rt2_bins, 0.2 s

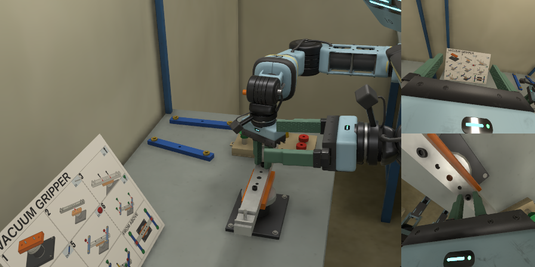R 501 -39 135, -1 0 -100, 78 -62 -1, 22. L 472 370 437, 99 -15 -8, -16 -98 -9, 110. Base. Camera 487 1050 825, 14 -86 -48, -99 -14 -5

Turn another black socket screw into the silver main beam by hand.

0 128 128 128 128 128 137 203 128 128 128 128 128 128 0 128 128 128
